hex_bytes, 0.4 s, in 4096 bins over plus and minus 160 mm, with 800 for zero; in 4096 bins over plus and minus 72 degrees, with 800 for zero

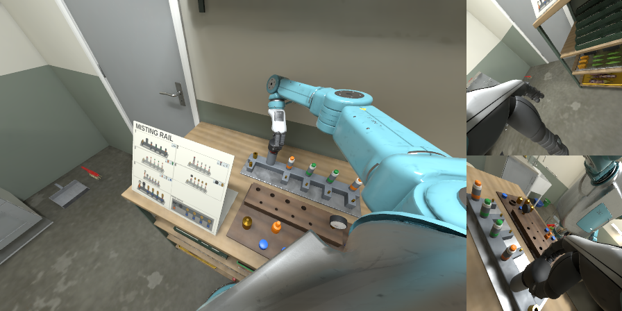R 177 429 493, 0 100 0, -7 0 -100, 46, tips 15 16 124, 24 77 125, 6 78 125. L -399 685 -188, 0 100 0, 50 0 -87, 96, tips 15 12 123, 21 -106 124, 4 -106 125. Base. Head -30 46. Camera 1439, 0 71 70, 100 0 0

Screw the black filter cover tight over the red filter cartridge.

8038048C97FA808800AB2800800800800800800800800800800800800800800800000800800800800800800800800800800800800800800
